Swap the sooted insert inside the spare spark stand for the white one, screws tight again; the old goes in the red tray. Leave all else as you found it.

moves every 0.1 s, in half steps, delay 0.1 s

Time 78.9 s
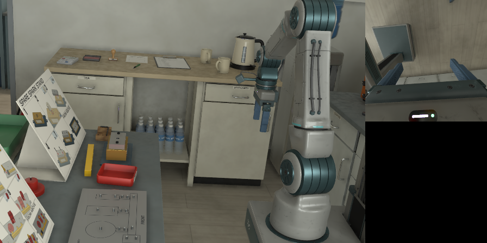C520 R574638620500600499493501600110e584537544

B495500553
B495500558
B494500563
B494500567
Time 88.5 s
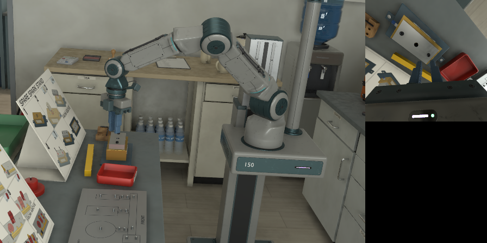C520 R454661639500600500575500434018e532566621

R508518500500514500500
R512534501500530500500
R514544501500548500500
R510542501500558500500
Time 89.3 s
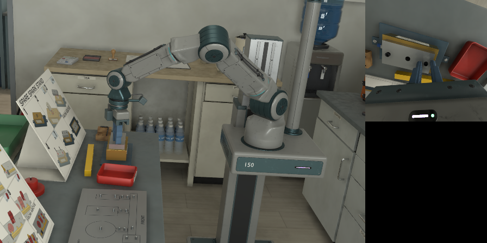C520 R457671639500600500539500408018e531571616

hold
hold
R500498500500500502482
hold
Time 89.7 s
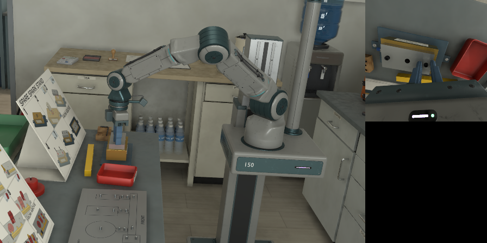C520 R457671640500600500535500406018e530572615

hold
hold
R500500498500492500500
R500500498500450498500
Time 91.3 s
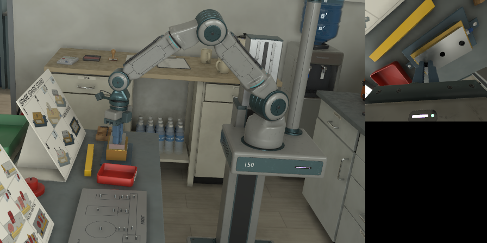C520 R457671640500600500522500598009e528561639

R499498498500372500500
R499498498500372500500
R499498498500372500500
R499498498500372500500
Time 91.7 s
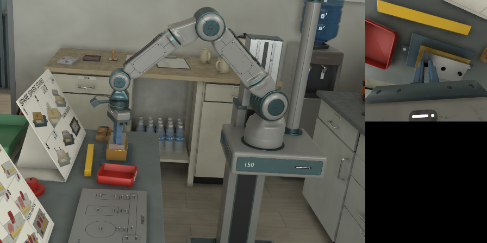C520 R457671640500600500437500578009e527560647

R499498498500372500500
R499496498500372502500
R499496498500372502500
R499496498500372500500
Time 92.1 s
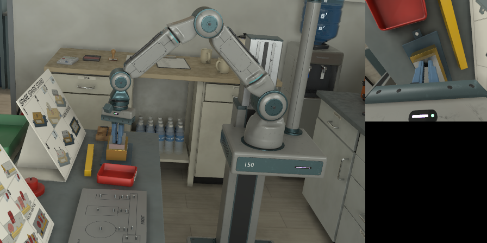C520 R457671640500600500401500511009e526560653

R499496498500372500500
R499496498500372500500
R499496498500380502500
R499496498500422502500
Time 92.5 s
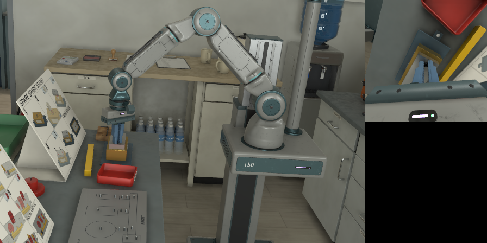C520 R457671640501600501429501429009e524560661

R499496498498468501500
hold
hold
R500500500500500500500
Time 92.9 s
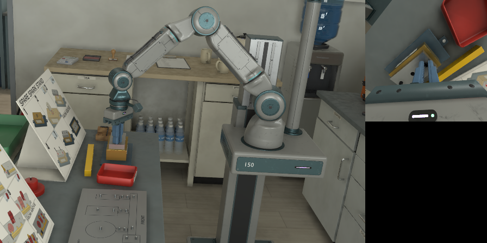C520 R457671640500600500449500414009e524561665

hold
hold
hold
R500498498500552500510
R499498498500602500507
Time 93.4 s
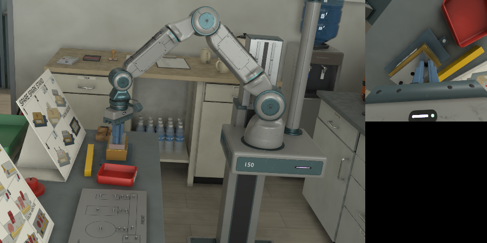C520 R457671640500600500449500414009e524561665

R499498498498628500500
R500500500498628500500
R500500502500628500500
R500500498500628500500
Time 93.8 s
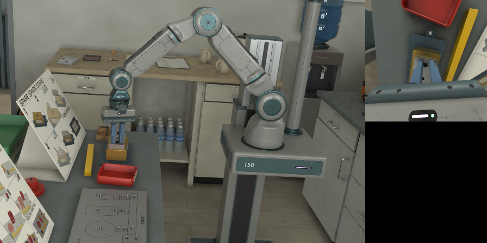C520 R457671639500600500401500486016e525560655

R500498500500628500500
R501498502498628500500
R500500500498626500500
R500502498498626500500
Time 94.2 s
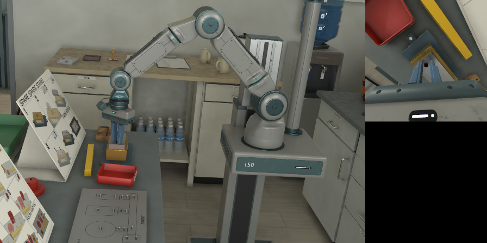C520 R457671640500600500427500569016e527559647

R500500500500628498500
R502500500500628498500
R500500500500628500500
R500502500498628500500
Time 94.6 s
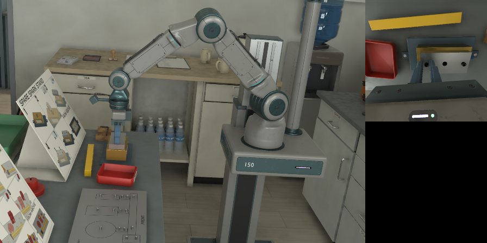C520 R457671639500600500497500600016e528561640

R500500500498628500500
R500500500500628500500
R500500500500628500500
R502500500500628500500e505514464
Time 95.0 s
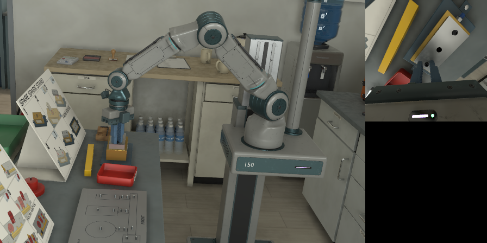C520 R457671639500600500576500565016e529563631

R501500502500626500500
R500500500500626500500
R500500500500628500500
R500502500500628500500
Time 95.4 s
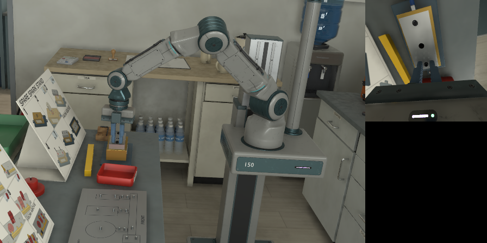C520 R457671639500600500596500470016e530568621

R500500500500628500500
R500500500500620502500
R500500500500578502500
R502500500500532500500
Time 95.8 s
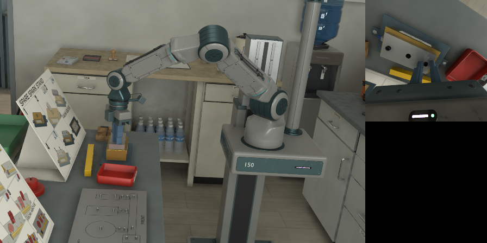C520 R457671639500600500548500412016e531572615

hold
R500500500
hold
R500500500500472500484
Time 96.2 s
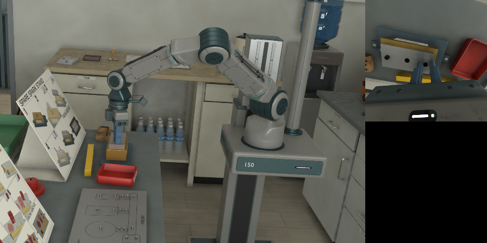C520 R457671639500600500535500406016e531572614

R500500500500426500500
R500498502500388500500
R500498498500374500500
R500498500500372500500
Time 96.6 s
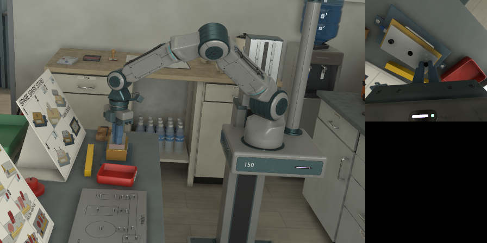C520 R457671640500600500579500438009e530570618

R500498500500372500500
R500498500500372500500
R500498500500372500500
R500498500500372500500
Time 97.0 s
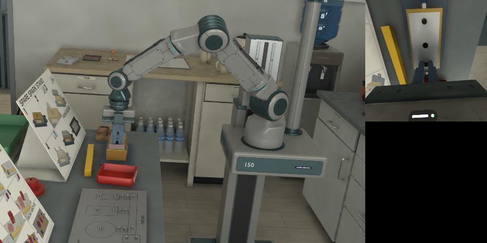C520 R457671640500600500594500534009e529564629

R500498500500372500500
R498498500500372500500
R498498500500372500500
R499498498500372500500
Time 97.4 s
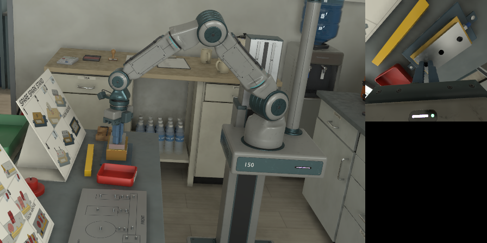C520 R457671640500600500532500595009e528561637

R499498498502372500500
R499498498502372500500
R499498498500372502500
R499498498500372502500
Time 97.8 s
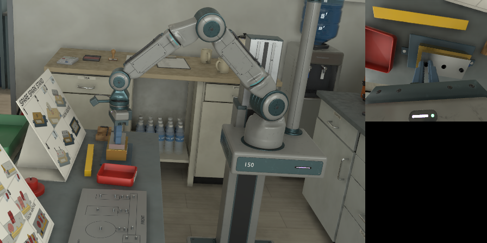C520 R457671640500600500446500584009e527560645

R499498498500372500500
R499498498500372500500
R499498498500374500500
R499496498500374502500
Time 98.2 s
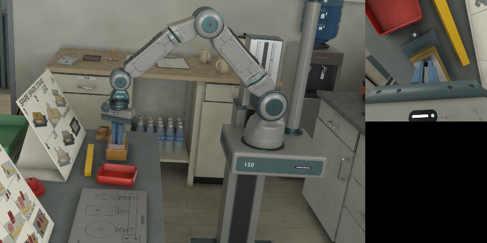C520 R457671640500600500402500521009e526560651

R500496498500372502500
R500496498500372500500
R500496498500372500500
R500496498500398500500
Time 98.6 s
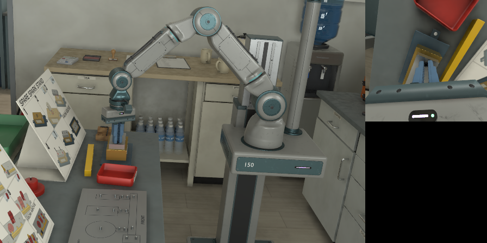C520 R457671640500600501422501437009e525560659

R500496498500446502500
hold
hold
R500500500500500500500
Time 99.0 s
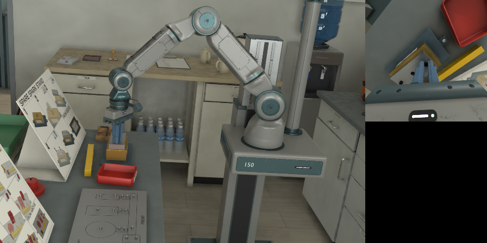C520 R457671640500600501449500414009e524560663

hold
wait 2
R500498498498552500510
R500498498498600500507
R500498498498626500500
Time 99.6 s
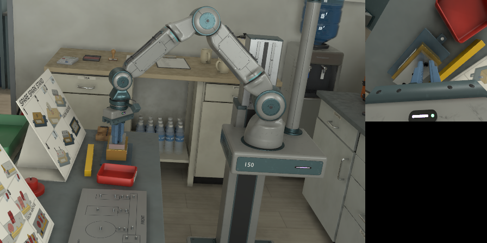C520 R457671640500600500424500435016e525560661

R500500500498628500500
R500500500499628498500
R502500500500628498500
R502500500500628498500
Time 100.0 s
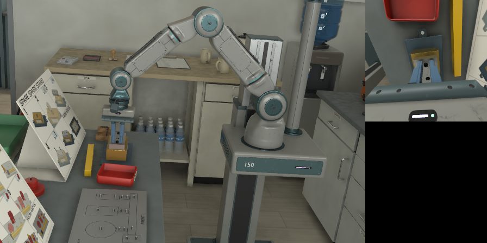C520 R457671639500600499400500508016e526559654

R500500500500628500500
R500500500500628500500
R500500500500628500500
R500500500498628500500
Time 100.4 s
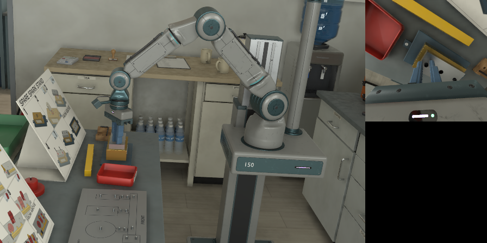C520 R457671640500600500444500583016e527560646

R500500500498628500500
R500500500500628500500
R500500500500626500500
R500500500500626500500
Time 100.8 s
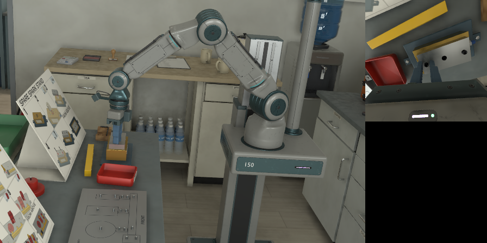C520 R457671639500600500540500591016e529562635

R500500500498628500500
R500500498498628500500
R502500500500628500500
R502502500500628500500
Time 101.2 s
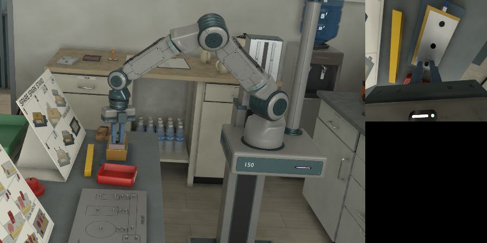C520 R457671639500600500593500536016e529564629

R500500500500628500500
R500500500500628500500
R500500500500628500500
R500502500500628500500
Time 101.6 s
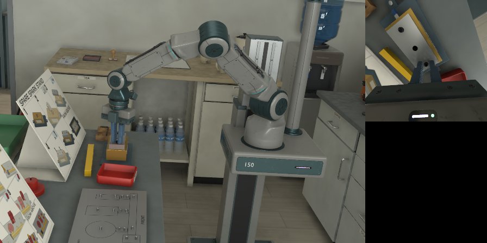C520 R457671639500600500580500440016e531570618

R500500500500618500500
R500500500500578500500
hold
hold
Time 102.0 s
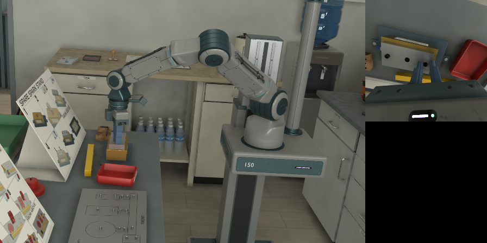C520 R457671639500600500535500406016e531574613

hold
hold
R500500500500450500484
R500500500500400500500
R500498498500374500500
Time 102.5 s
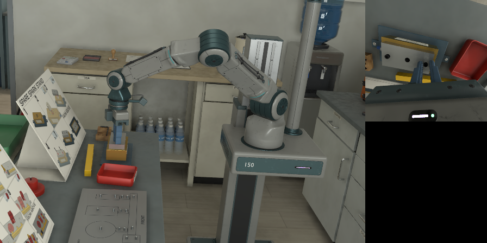C520 R457671640500600500554500416009e531572616

R500498500500372500500
R500498500500372500500
R500498500500372500500
R500498500500372500500
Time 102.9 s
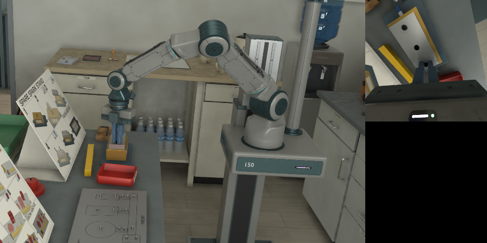C520 R457671640500600501599500490009e530566624

R500498500500372500500
R500498500500372500500
R500498500500372500500
R498498500500372500500
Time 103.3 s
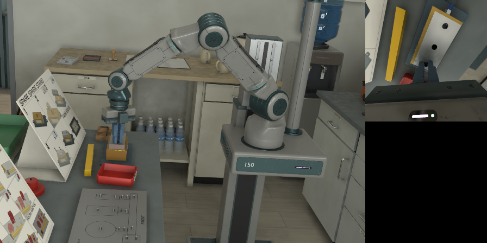C520 R457671640500600500570500572009e529562633

R498498500500372500500
R498498500500374500500
R498498500502374500500
R498498500502372500500
